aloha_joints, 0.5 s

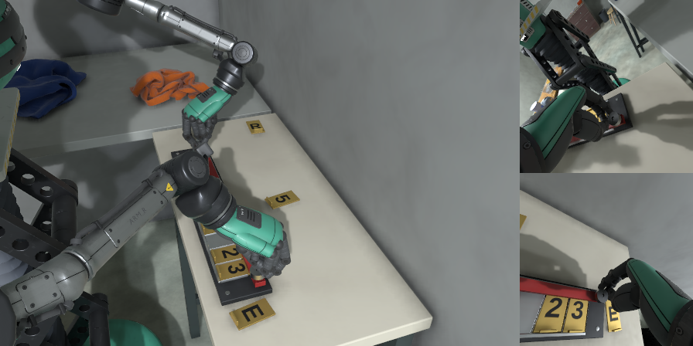R joints 5 49 -39 119 2 -72 73, 399 -225 45, 2 0 -100, 95 -32 2, 0, tips 3 54 116, 24 57 126, 7 59 126, -10 43 56, -22 42 51. L joints 61 34 -85 68 98 -98 -137, 396 193 43, -3 -2 -100, 98 17 -3, 0, tips 8 -44 120, 23 -63 127, 6 -52 123, -10 -43 56, -22 -42 51. Torso joints 360. Camera 228 -741 608, 26 78 -57, 95 -32 0
[1.072, 0.593, -1.478, 1.190, 1.714, -1.704, -2.394, 0.00, 0.008, -0.044, 0.120, 0.023, -0.063, 0.127, 0.006, -0.052, 0.123, -0.010, -0.043, 0.056, -0.022, -0.042, 0.051, 0.089, 0.854, -0.685, 2.079, 0.039, -1.261, 1.274, 0.00, 0.003, 0.054, 0.116, 0.024, 0.057, 0.126, 0.007, 0.059, 0.126, -0.010, 0.043, 0.056, -0.022, 0.042, 0.051, 0.360]

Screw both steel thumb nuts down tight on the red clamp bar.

[1.072, 0.605, -1.481, 1.189, 1.705, -1.704, -2.396, 0.42, 0.017, -0.016, 0.124, 0.023, -0.073, 0.125, 0.006, -0.072, 0.125, -0.010, -0.041, 0.064, -0.021, -0.040, 0.057, 0.083, 0.852, -0.694, 2.085, 0.038, -1.271, 1.274, 0.45, 0.014, 0.013, 0.124, 0.024, 0.073, 0.125, 0.007, 0.072, 0.125, -0.010, 0.041, 0.063, -0.021, 0.039, 0.058, 0.360]
